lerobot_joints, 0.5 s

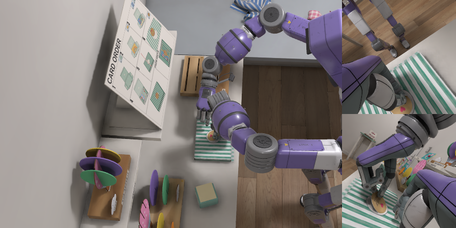R joints 122 36 -120 76 0 39 77, 577 -43 59, 6 45 -89, 13 88 45, 0, tips 21 44 80, 17 48 125, 6 44 74, -10 40 66. L joints 128 12 -113 81 -73 73 65, 534 8 41, 50 1 -86, 86 2 50, 0, tips 15 -40 124, 17 -51 125, 7 -45 62, -10 -43 56. Torso joints 363. Base. Camera 475 878 1596, 14 -52 -84, -99 -11 -9
{"right_j1.pos": 122.3, "right_j2.pos": 36.4, "right_j3.pos": -119.7, "right_j4.pos": 76.1, "right_j5.pos": 0.3, "right_j6.pos": 39.3, "right_j7.pos": 77.5, "right_grip.pos": 0, "right_thumb_x.pos": 21.5, "right_thumb_y.pos": 44.1, "right_thumb_z.pos": 80.2, "right_index_x.pos": 17.2, "right_index_y.pos": 48.1, "right_index_z.pos": 124.6, "right_middle_x.pos": 5.8, "right_middle_y.pos": 43.8, "right_middle_z.pos": 74.4, "right_ring_x.pos": -10.1, "right_ring_y.pos": 40.3, "right_ring_z.pos": 66.3, "left_j1.pos": 128.2, "left_j2.pos": 11.7, "left_j3.pos": -112.6, "left_j4.pos": 80.5, "left_j5.pos": -72.6, "left_j6.pos": 73.4, "left_j7.pos": 64.9, "left_grip.pos": 0, "left_thumb_x.pos": 15.4, "left_thumb_y.pos": -40.4, "left_thumb_z.pos": 124.1, "left_index_x.pos": 17.3, "left_index_y.pos": -50.9, "left_index_z.pos": 125.5, "left_middle_x.pos": 6.7, "left_middle_y.pos": -45.5, "left_middle_z.pos": 62.4, "left_ring_x.pos": -10.4, "left_ring_y.pos": -42.8, "left_ring_z.pos": 56.2, "t1.pos": 363.3, "forward.pos": 0.0, "left.pos": 0.0, "turn_left.pos": 0.0}

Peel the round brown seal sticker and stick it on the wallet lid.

{"right_j1.pos": 122.3, "right_j2.pos": 36.4, "right_j3.pos": -119.7, "right_j4.pos": 76.1, "right_j5.pos": 0.3, "right_j6.pos": 39.3, "right_j7.pos": 77.5, "right_grip.pos": 0, "right_thumb_x.pos": 21.5, "right_thumb_y.pos": 44.2, "right_thumb_z.pos": 80.1, "right_index_x.pos": 17.2, "right_index_y.pos": 48.4, "right_index_z.pos": 125.0, "right_middle_x.pos": 5.8, "right_middle_y.pos": 43.8, "right_middle_z.pos": 74.3, "right_ring_x.pos": -10.1, "right_ring_y.pos": 40.3, "right_ring_z.pos": 66.2, "left_j1.pos": 127.9, "left_j2.pos": 11.2, "left_j3.pos": -112.7, "left_j4.pos": 79.6, "left_j5.pos": -72.4, "left_j6.pos": 73.1, "left_j7.pos": 67.2, "left_grip.pos": 0, "left_thumb_x.pos": 17.1, "left_thumb_y.pos": -50.5, "left_thumb_z.pos": 120.8, "left_index_x.pos": 18.4, "left_index_y.pos": -40.8, "left_index_z.pos": 121.0, "left_middle_x.pos": 6.7, "left_middle_y.pos": -45.5, "left_middle_z.pos": 62.2, "left_ring_x.pos": -10.4, "left_ring_y.pos": -42.0, "left_ring_z.pos": 56.9, "t1.pos": 363.3, "forward.pos": 0.0, "left.pos": 0.0, "turn_left.pos": 0.0}
